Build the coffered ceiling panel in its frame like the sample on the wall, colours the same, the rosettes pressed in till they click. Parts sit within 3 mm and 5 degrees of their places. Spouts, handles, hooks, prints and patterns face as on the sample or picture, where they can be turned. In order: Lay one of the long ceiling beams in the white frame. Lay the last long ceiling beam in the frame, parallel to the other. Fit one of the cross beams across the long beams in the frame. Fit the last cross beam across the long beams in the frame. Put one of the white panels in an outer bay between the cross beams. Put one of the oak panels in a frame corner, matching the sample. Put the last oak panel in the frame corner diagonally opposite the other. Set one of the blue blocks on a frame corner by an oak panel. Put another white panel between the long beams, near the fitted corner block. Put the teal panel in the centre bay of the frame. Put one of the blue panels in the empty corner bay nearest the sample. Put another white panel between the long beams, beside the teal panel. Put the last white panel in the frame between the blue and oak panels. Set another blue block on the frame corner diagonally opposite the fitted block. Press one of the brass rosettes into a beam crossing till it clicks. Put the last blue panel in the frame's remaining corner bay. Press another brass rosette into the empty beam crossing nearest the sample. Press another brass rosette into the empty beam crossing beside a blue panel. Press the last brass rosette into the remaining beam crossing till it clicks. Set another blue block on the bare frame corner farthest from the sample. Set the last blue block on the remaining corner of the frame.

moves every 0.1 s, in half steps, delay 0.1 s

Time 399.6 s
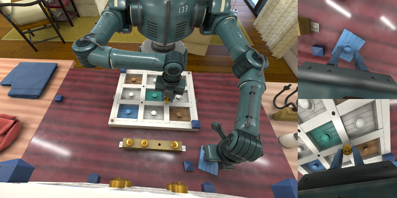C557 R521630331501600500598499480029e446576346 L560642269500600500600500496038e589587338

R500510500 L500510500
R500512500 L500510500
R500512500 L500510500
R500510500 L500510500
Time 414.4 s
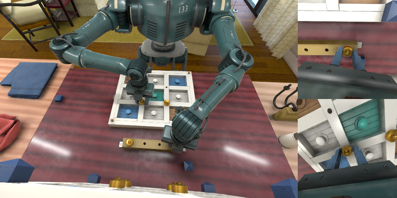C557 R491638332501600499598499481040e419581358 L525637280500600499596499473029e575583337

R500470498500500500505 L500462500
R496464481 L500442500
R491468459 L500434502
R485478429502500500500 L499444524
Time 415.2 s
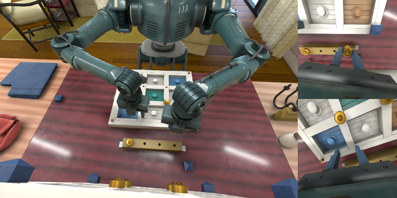C557 R486630305501600501598499482045e426577353 L524620297500600498596499473029e587577337

R476502388 L495500632e549514509
R480504407 L495500632e533510506
R485506433 L495502632504498501500
R491504462 L495502630
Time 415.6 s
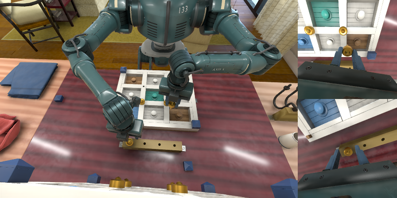C557 R481631286501600501598499482045e438578348 L523620325500600498596499473029e595579339

R498502486 L493502630e506482501
L494506620e500474500
R500502500 L496510604
L497522572
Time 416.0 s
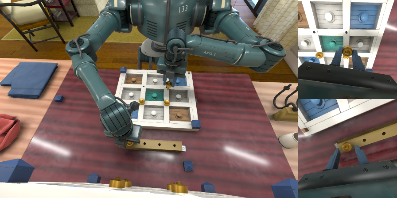C557 R481631284501600500598499482045e440577348 L522621349500600498596500474029e595577339

L497530538
L498526514
hold
hold
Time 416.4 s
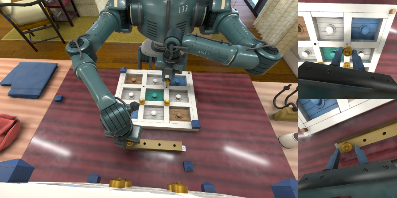C557 R481631284501600500598499482045e440577348 L522625354500600499596500474029e594579338

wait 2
R498504498 L500502498
R498510498 L498506498
R500512500 L498510500
R500512500 L500510500
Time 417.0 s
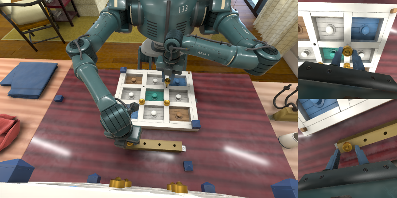C557 R481633284501600500598499482045e440578347 L522627354500600499596500474029e594580338

R500512500 L500510500
R500512500 L500510500
R500510500 L500510500
R500510500 L500510500
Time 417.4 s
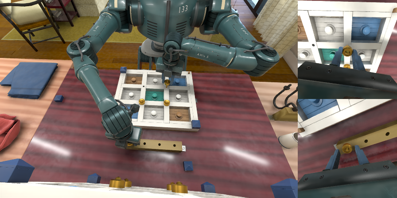C557 R481635284501600500598499482045e440579348 L522629354500600499596500474029e594581338

R500512500 L500512500
R500510500 L500512500
L500510500
L500510500
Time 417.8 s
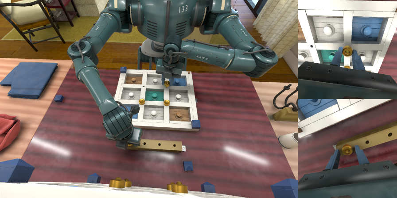C557 R481637284501600500598499482045e440580348 L522631354500600499596500474029e595582339

L500510500
R500500500 L500510500
L500510500
L500510500
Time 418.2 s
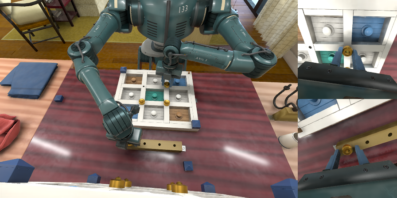C557 R481637284501600500598499482045e440580348 L522633354500600499596500474029e595584339

L500510500
L500510500
L500510500
L500510500
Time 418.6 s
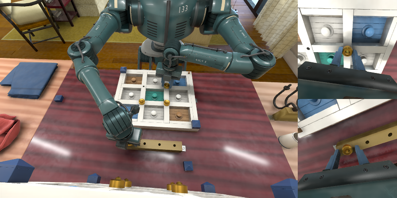C557 R481637284501600500598499482045e440580348 L522636354500600499596500474029e595585339

L500512500
L500512500
L500512500
L500516500
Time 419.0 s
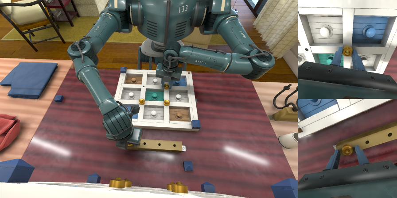C557 R481637284501600500598499482045e440580348 L522637354500600499596500474029e595586339

L500522500500500500500
L500526500
L500528500
L500528502
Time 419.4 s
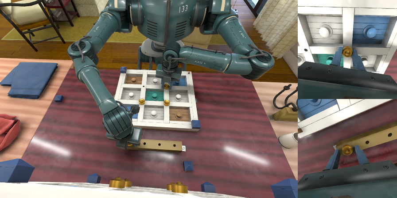C557 R481637284501600500598499482045e440580348 L522638354500600499597500474029e595586339

L500500500
hold
hold
hold
hold
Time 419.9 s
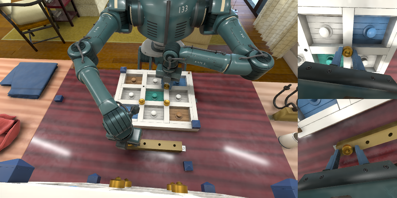C557 R481637284501600500598499482045e440580348 L522638354500600499597500474029e595586339

hold
R500502500500500500460 L500500500500500500511
R500502500500500500460
R500500500500500500460
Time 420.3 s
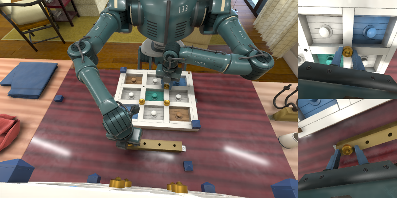C557 R481637284501600500598499482034e440580348 L522638354500600499597500474029e595586339

R500500500500500500466
hold
hold
hold
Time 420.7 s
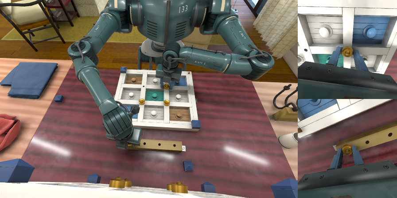C557 R481637284501600500598499482029e440580348 L522638354500600499597500474040e595586339

hold
R500488500 L500490500
R500464500 L500474500
R500444500 L502466486498500500507
R500434502 L507470461498498502500
R504440519 L512480427496494501500
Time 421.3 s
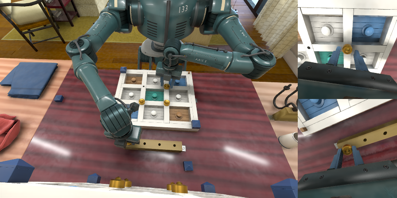C557 R481629284501600500598499482029e440575348 L522632352500600498596500474047e596583339

R510456550 L517488399492492501500
R513474584 L519494384490490503500
R516486609 L522498376488488502500
R518494623 L525500374486488502500e512492504
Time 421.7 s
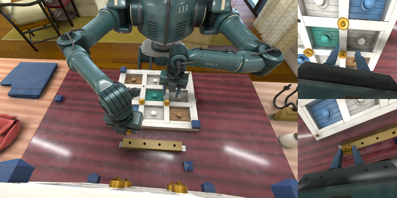C557 R483620297501600499598499482029e428573352 L526630330499600493598500480047e601582340

R520498628 L523500374486488502500e502490500
R521500630 L523500374486488502500e494490497
R521502630 L523500374486490502500
R521502630502498500500e473496519 L523500374486490500500
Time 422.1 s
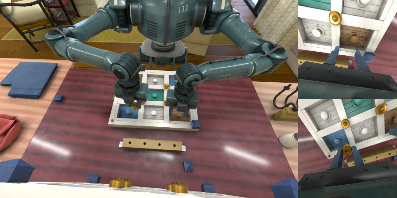C557 R487620324501600499598499482029e418574358 L531630303498599483599500489047e601580340

R522502628e484492512 L521502374486488500500
R520508622e491496507 L520510376486488500500
R516514605 L522520382488490500500
R512520576 L516530405490492501500
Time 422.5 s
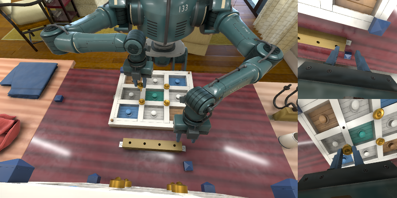C557 R491621350501600499599499483029e416572360 L536631277500597475600499497047e592580338

R509530541 L510536439490494501500
R504530517 L504532470
R501516504 L500516488
L498504498
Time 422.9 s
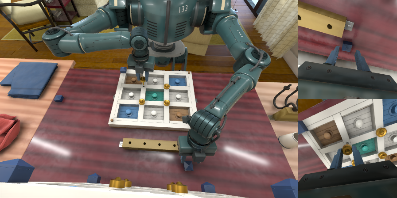C557 R492626358501600500599499483029e416575360 L538637265501596471600499501047e588583337

hold
hold
R500502498 L498500498
R500504498 L499500496
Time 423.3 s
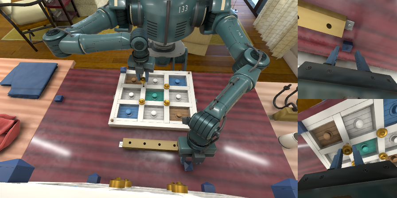C557 R492626358501600500599499483029e416575360 L538637265501595470600500501047e588583337

R500506498500500502500 L499500494
R502508498 L499500492
R502510500 L499502492
R500510500 L499506492
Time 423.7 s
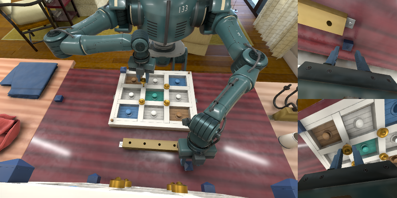C557 R493628357500600500599500483029e417576359 L538638264501595470600500501047e586584337

R498510500 L501510494
R500510500 L501510496
R500510500 L500510498
R500510500 L498512500
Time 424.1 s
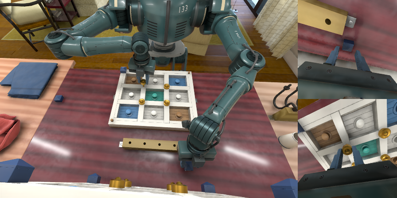C557 R493630357500600500599500483029e417577359 L538640263501595470600500501047e585585337

R500510500 L498512500
R500510500 L500512500
R500510500 L500512500
R500510500 L500512500
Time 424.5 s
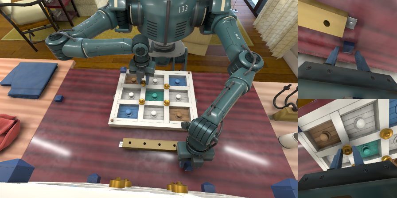C557 R493632357500600500599500483029e417578359 L538642263501595470600500501047e585586337

R500512500 L500512500
R500512500 L500512500
R500510500 L500510500
R500510500 L500510500500500502500
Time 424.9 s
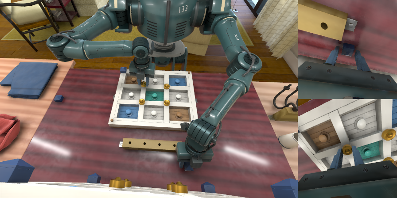C557 R493634357500600500599500483029e417580359 L538645263501595470600500501047e584587337

R500510500 L500510500
R500510500
R500510500 L500502500
R500512500
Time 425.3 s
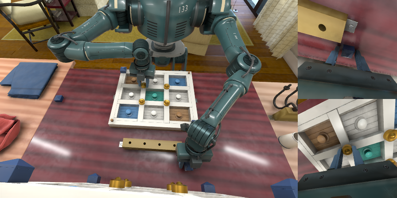C557 R493637357500600500599500483029e417581359 L538646263500595470600500501047e585588338

R500512500
R500514500
R500520500
R500524500
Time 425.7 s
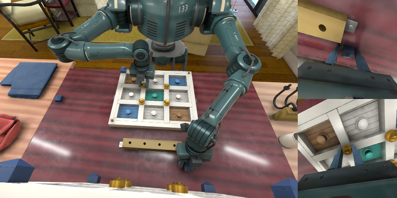C557 R492637357500600500599500483029e417582360 L538646263500595470600500501047e585588338

R500526500
R500526500
R500500498500500500500
hold
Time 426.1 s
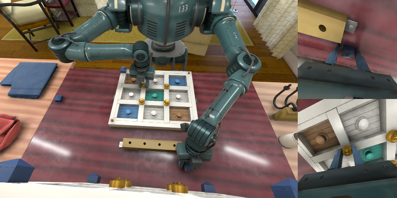C557 R492638357501600500599499483029e417582360 L538646263500595470600500501047e585588338

hold
hold
hold
hold
R500500500500500500511 L500502500500500500460
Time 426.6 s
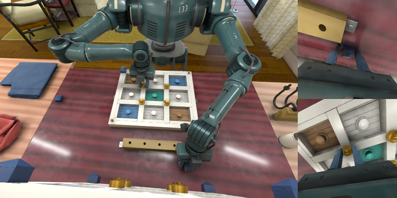C557 R492638357501600500599499483029e417582360 L538646263500595470600500501047e585588338

L500502500500500500460
R502500500 L500502500500500500460
hold
R500500500
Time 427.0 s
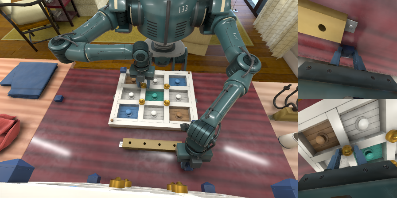C557 R493638357501600500599499483039e417582360 L538646263500595470600500501032e585588338

hold
R498496500 L500496500
R498480500 L500478500
R492468497500502500507 L501456504500504500500
R465474487500506500500 L503434523500512500500
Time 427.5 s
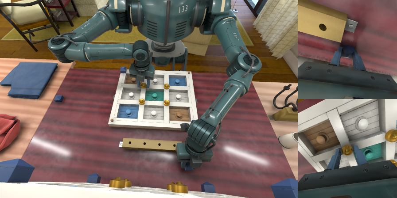C557 R492635357501600500599499483040e416580360 L538643263500595470600500500032e586586337

R434486477500512500500 L508424543500524500500
R405492467500524500500 L511436568500538500500
R390494459500534500500 L515456589502550500500e592482524
R383494456500540500500 L515476601502556500500e589492530
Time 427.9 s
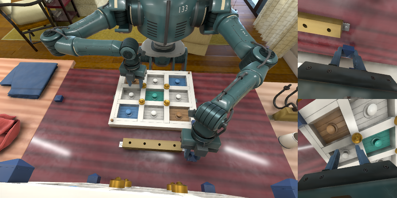C557 R477632351501600500595499470047e402579374 L540629274493595470598500479032e602581340

R380494458500544500500 L516488605502558498500e584498535
R380496458500546502500 L516498607502560498500e578504538
R381496456500548502500 L518500607502560500500e569502539
R381494456500548500500 L518500607502560500500
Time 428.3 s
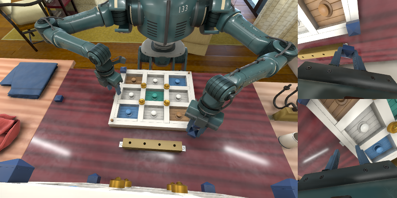C557 R451631342501600500581499441047e392578392 L543627296483595475580499440032e619581348

R380496458500546500500 L518502607502560500500
R380496458500546502500 L516502609502560500500
R383496456500546502500 L518500609502560500500
R383496456500546502500 L518500607502562500500
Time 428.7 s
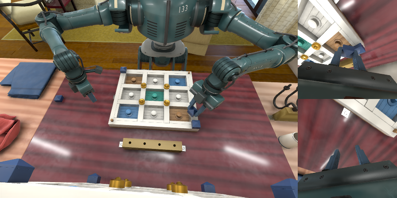C557 R426630333501600500555499417047e389578400 L547627318474595485548499412032e631582358

R383496456500546502500 L520500608502560500500
R383496456500546502500e504494488 L520500608502556500500e535494541
R383496456500546500500e505494478 L519500601500548500500e533494541
R385496457498542500500e510494469 L514500580500534500500e526492532
